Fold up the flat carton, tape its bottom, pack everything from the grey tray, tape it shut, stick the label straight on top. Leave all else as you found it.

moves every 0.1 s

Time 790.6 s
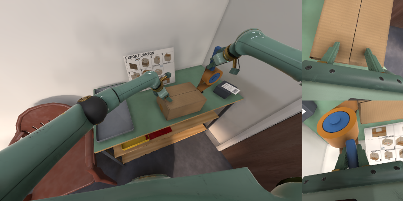C550 R583582382495582557406515469022e619543286 L527623360555581519532500405065e451566295 E493550

R485491495501500496500
R485492496501500497500
R483495495502500496500e497495504
R482497494502500496500
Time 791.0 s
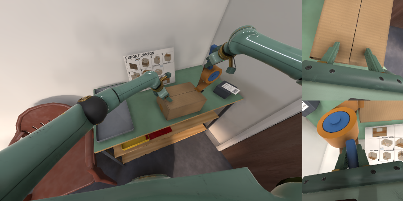C550 R578579381502580559408525470022e618542288 L527623360555581519532500405065e451566295 E493550

R480497494501499496500
R479499493500499496500
R478501493500500497500
R477502492500500499500
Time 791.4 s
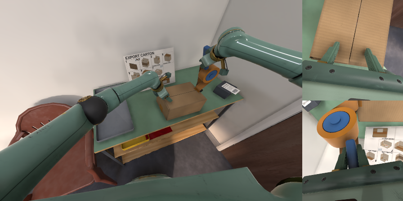C550 R571578378510578562411535470022e615541291 L528623360555581519532500405065e451566295 E493550

R478504493500499498500 L499503499499500501500
R480504493500499497500
R480504493500500497500
R481504494501500497500
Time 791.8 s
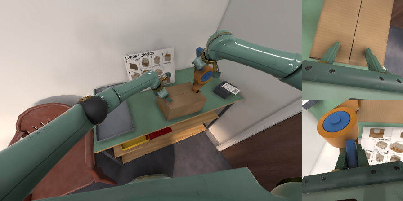C550 R563579375514576563413540471022e612541294 L528623360555581518532500405066e451566295 E493550

R486504496
hold
hold
hold
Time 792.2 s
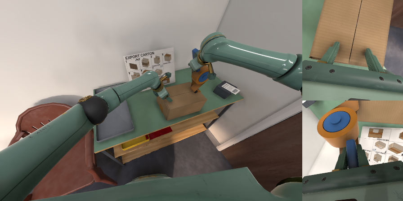C550 R559579375515575564414543471022e610541296 L527623360555581518532500405066e451566295 E493550

R496503498499500501500 L501490493502497499464e481497504
R493503497 L504479487504493497500
R489503496499500500500 L507481485506489493500
R489504495 L510492488508487491500
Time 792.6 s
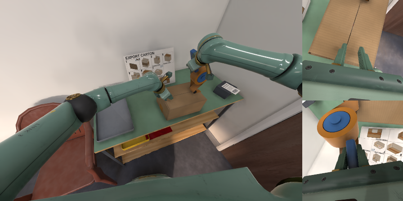C550 R557579374517575565415544471022e609541297 L530617356557576530543504410030e442566297 E493550

R489504495500500499500 L512498489509486490500
R488504496500500499500 L512498490509486490500
R486504496499500499500 L512498490509485489500
R486503495499500500500 L511498491509485489500
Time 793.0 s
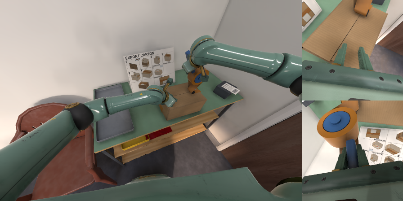C550 R552580372519573565416547472022e605541300 L534617351559563551562507422030e437573293 E493550

R486503494500500500500 L511498491509485489500
R487504495500500500500 L510498491509484490500
R487504495500500499500 L510498491509484490500
R486504495499500499500 L509498490510484490500
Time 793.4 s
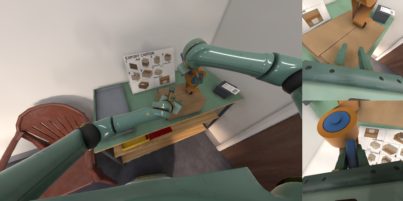C550 R546580370522572566418550473022e601541303 L539616348553547570578505438030e442589283 E493550

R486503495499499500500 L508498490510484490500
R487503496499499500500 L509499491509485490500
R489503496500500500500 L509506496507488493500
R490503496500500499500 L509513500505492496500
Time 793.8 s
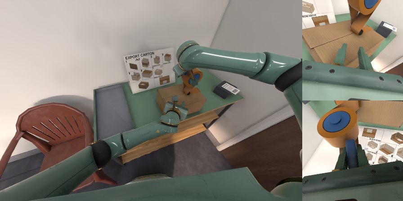C550 R541580369523571567419552473022e598541305 L542617345543533584589500454030e451599271 E493550

R490503496 L508519504
R490503496499500500500 L507519506
R480505493500500498500 L504513504
R470507490500500497500
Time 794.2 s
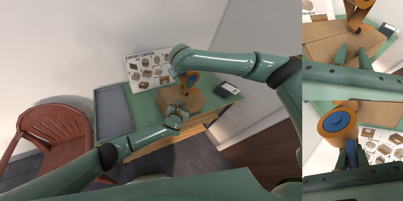C550 R535581366526569568422556473022e593541308 L545622347543530585590500455030e457599269 E493550

R462508488501500496500
R460509488501500496500
R460509487500500497500
R460509487500500497500
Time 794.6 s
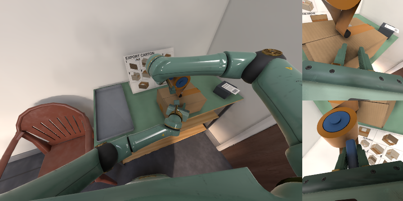C550 R520583361533564570427564476022e576540314 L545622347543529586590500455030e457599269 E493550

R460509487500499497500
R460510486500499497500
R460509486500500498500
R461509486500500498500
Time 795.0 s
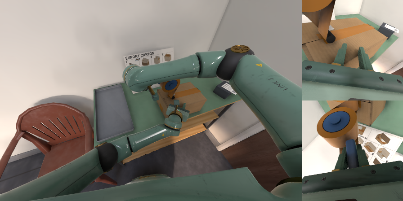C550 R504585356538558572433571478022e557538316 L545622347543529586590500455030e457599269 E493550

R461509487499500498500
R462509487499499497500
R469508489499499498500
R477508491500500499500
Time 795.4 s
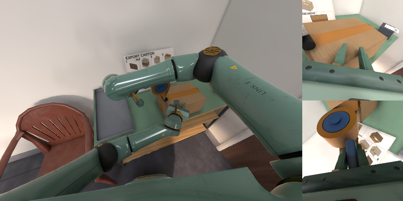C550 R490588352542553573439577479022e539538314 L545622347543529586590500455030e457599269 E493550

R481507493500500499500
R482507493499500499500
R481507493499500498500
R484505495501499496500
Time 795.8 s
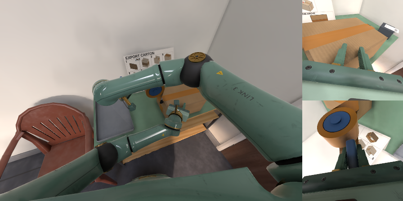C550 R482591348544552573442579480022e529540310 L545622347543529586590500455030e457599269 E493550

R487510495502499494500
R491516497503500493500
R493521497503500493500
R494521498502499494500
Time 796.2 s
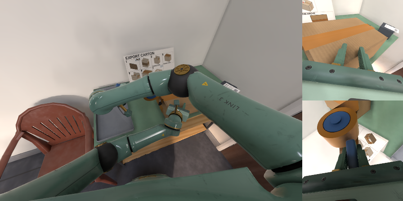C550 R478598347548546575448584482022e521546306 L545622347543529586590500455030e457599269 E493550

R504516501501499495500
R513510504501500496500
R512504504
R505501501
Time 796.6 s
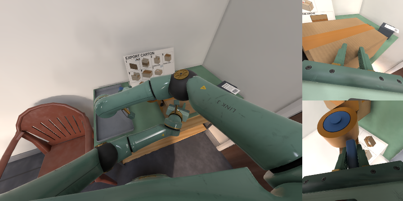C550 R481602348548545575450585482022e522550306 L545622347543529585590500455030e457599269 E493550

hold
hold
R504500502
R505504502
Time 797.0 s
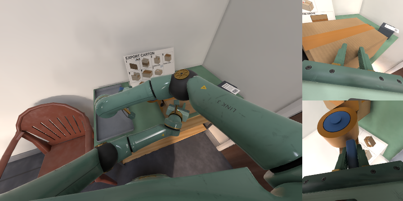C550 R482603348548545575449584482022e523550307 L545622347543529586590500455030e457599269 E493550

R505512502
R505516502
R509508504500501500500
R515494506499501505500
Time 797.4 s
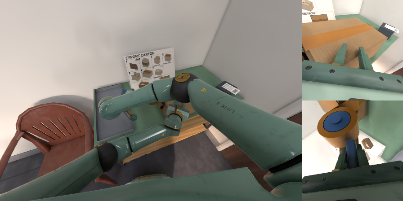C550 R483607348546548574446582480022e525553307 L546622347543529585589500455030e457599269 E493550

R519485508497501509500
R520483508497500510500
R520483508497501511500
R517481507497501511500
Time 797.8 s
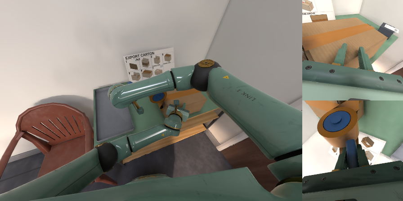C550 R490601351535562571430567475022e539547313 L545622347543529585589500455030e457599269 E493550

R502475502497501509500
R487468496498501508500
R483462495498500508500
R491459498498500508500
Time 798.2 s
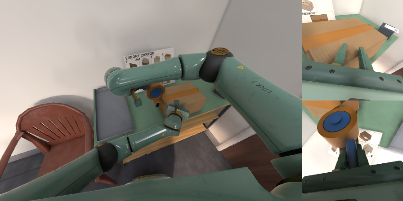C550 R487588350527569567422557473022e544539315 L546622347543529586590500455030e457599269 E493550

R500458501498500507500
R505459502498500506500 L499502498499500501520
R508462503499500504500 L494487487e488505499
R509465503500500503500 L489470474e481509494
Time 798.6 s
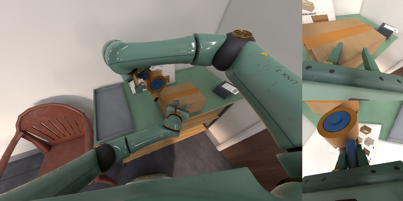C550 R488572351521573565418549472022e549530315 L544618343543530585589500455050e455600268 E493550

R508469502500500502500 L487462465499500501500e481512489
R507473501500500501500 L486467465e485512486
R505484501 L491481478
L496492492
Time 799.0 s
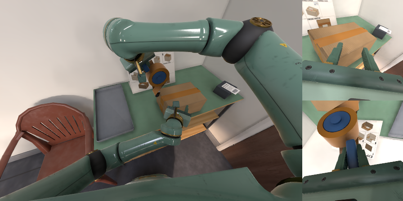C550 R491564352519574565416547471022e554524315 L539608332543531585589500455050e449604264 E493550

hold
hold
hold
hold
hold
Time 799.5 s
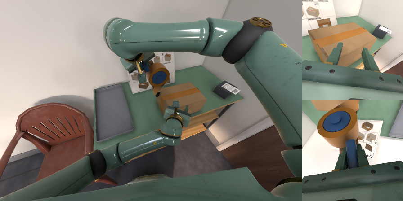C550 R491564352519574565417547472022e554524314 L539608332542531585590500455050e448604263 E493550

R500498498 L500500498
hold
hold
hold
hold
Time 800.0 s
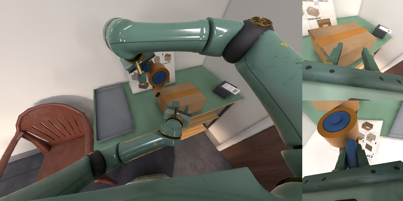C550 R491564351519574565417547472022e553524314 L539608332542531585590500455050e448604263 E493550

L500499500e497496508
Le493488520
Le490481529
Le491477531
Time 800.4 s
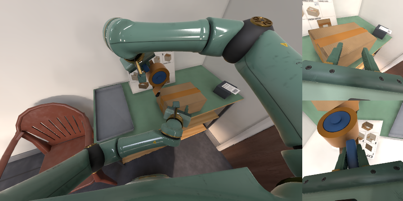C550 R491564352519574565417547472022e554524314 L539608332542531585590500455050e446600270 E493550

L501499500e493474531
L500499500500500500460e495472530
R508499499500505505500 L489498495494499500460e489479522
R519500498498513515500 L473497489484498502460e478492509
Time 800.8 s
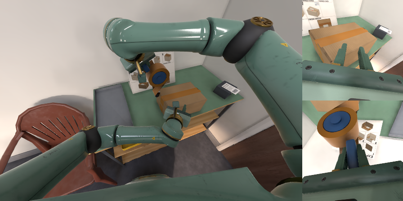C550 R492564351519574564414545474022e555524314 L538607331542533585590499456015e442590281 E493550

R529500498496519523500 L459496483475497503485e470501499
R534501497495522526500 L450495480470497503500e467503495
R536501498495524526500 L446495480468497503500e467501495
R535501498494526526500 L443496481468497503500e468497498
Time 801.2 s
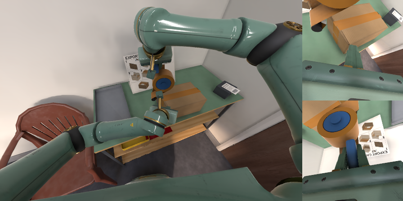C550 R505565351507584554400508501022e573526313 L518606324537565566592486463000e429591281 E493550

R535500498494526525500 L443498484468497504500e466488504
R536500498495527524500 L442498487467497504500e461476508
R537499499495528523500 L441498490467497504500
R536500499495529522500 L441499492467496504500
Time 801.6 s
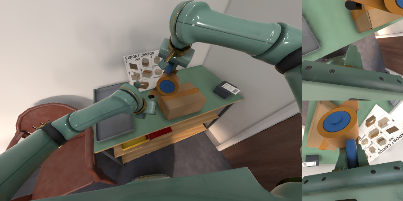C550 R520566351495588547412474539022e592529307 L494605319530590533594477475000e413583282 E493550

R536499500496530521500e538512480 L444500494469497503500
R537500500496530520500e536512478 L452499496473497503500
R538500500496530520500e535507475 L467499497481498502500
R538499500496531520500 L485499499
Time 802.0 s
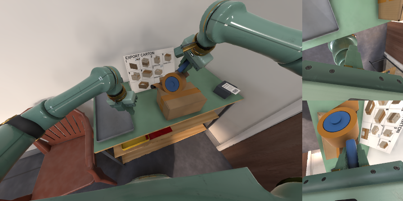C550 R535566351488588546448455573022e608533298 L475605317526597499596474488000e401573283 E493550

R539499500497531520500
R540499501497531520500
R540500502497531520500 L500499499
R540501504498532520500
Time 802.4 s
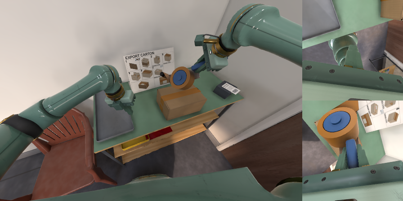C550 R551566352483586548500451587022e619535286 L474605317526597497596474489000e400572283 E493550

R541502505500533519500
R542503506500532518500
R543503508501532517500
R545504510502533517500
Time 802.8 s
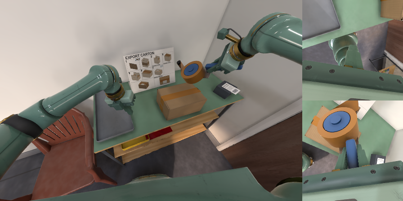C550 R569568355486582556552458574022e627537274 L474605317526597497596474489000e400572283 E493550

R546505510504533517500
R548506511506532517500
R551506511508532516500
R553505512509532516500
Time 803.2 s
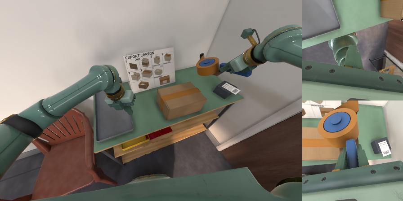C550 R589571360497575566588471537021e631538264 L474605317526597497596474489000e400572283 E493550

R554505513512532515500
R556506513514531515500
R555506511514529514500
R551505510513527512500
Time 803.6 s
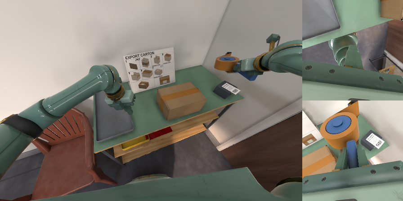C550 R612575366515564576599489489022e633539258 L474605317526597497596474489000e400572283 E493550

R536503507509519508500
R517500503505509504500
hold
hold
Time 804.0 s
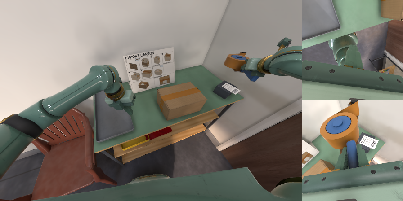C550 R622576368524560577596498471022e633539257 L474605317526597497596474489000e400572283 E493550

hold
hold
R499498500
R499497500
R499497500
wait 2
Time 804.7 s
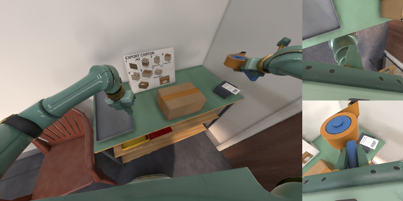C550 R621576369524560577596498471022e633539258 L474605317526597497596474489000e400572283 E493550

hold
B500498502
B502492506
B504483512
B505475518
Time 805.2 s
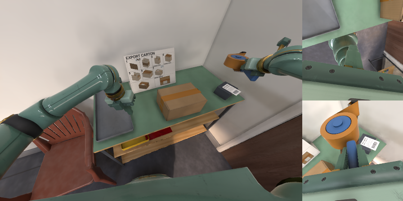C550 R622575369524559577596498471022e634539258 L474605317526597497596474488000e401572283 E493550

B507467524
B509460529
B511453535
B512449538
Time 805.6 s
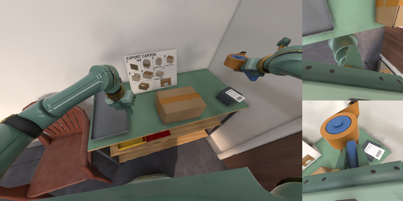C550 R621576369524560577596498471022e634539258 L474605317526597497596474489000e400572283 E493550

R501498500502500500500 B513444541
B513441543
B514440544
B514439545
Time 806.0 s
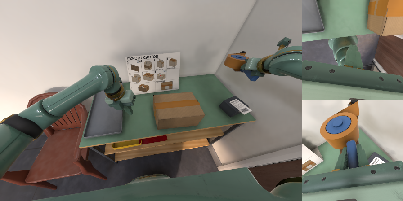C550 R622575369524559577596498471022e634539258 L474605317526597497596474489000e400572283 E493550

B514441543
R498497500502500500500 B514443542
B512447539
B511451536
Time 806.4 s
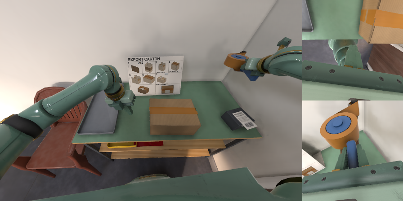C550 R621576369524559577596499471022e633539257 L474605317526597497596474489000e400572283 E493550

R499498498 B509457531
B508465525
B506471521
B504480515
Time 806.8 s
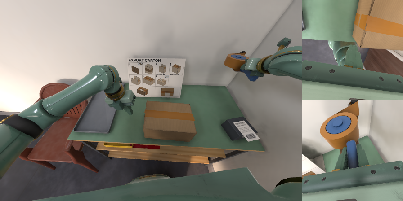C550 R621576369524559577596499471022e633539257 L474605317526597497596474489000e400572283 E493550

B502489508
hold
hold
hold
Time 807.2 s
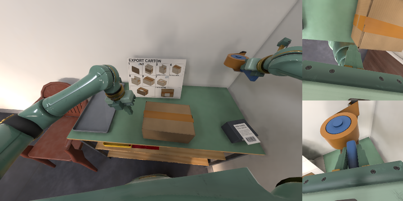C550 R621576369524559577596499471022e634539257 L474605317526597497596474489000e400572283 E493550

hold
hold
hold
hold
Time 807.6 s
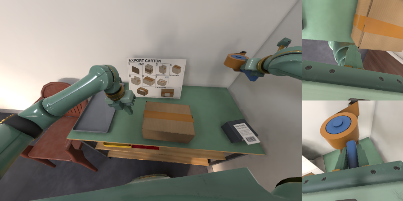C550 R621576369524559577596499471022e633539257 L474605317526597497596474489000e400572283 E493550

R499518498
R499539497
R499554496
R499558495
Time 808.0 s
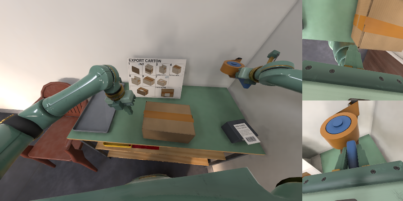C550 R621590368524558578596499471022e633541258 L474605317526597497596474489000e400572283 E493550

R499562495500499500500
R499562495
R498562495
R498563494500500499500
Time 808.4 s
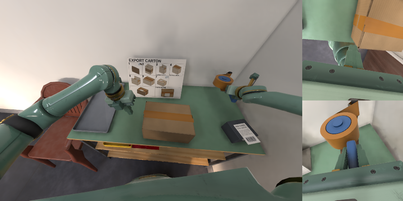C550 R621616366524558578596499472022e631549263 L474605317526597497596474489000e400572283 E493550

R499563494
R499560495500500500500
R500553496e486526514
R500546496e486524513
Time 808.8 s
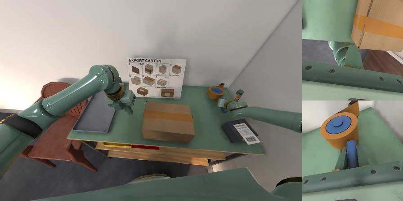C550 R621641364524559577596498472022e625561269 L474605317526597497596474489000e400572283 E493550

R500534498e487522509
R499525498e490518504
R499514497e494510502
R499508497e498502501
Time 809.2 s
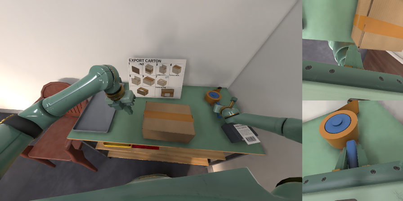C550 R621652364524557579596498472022e621568272 L474605317526597497596474489000e400572283 E493550

Re500499501
hold
hold
hold
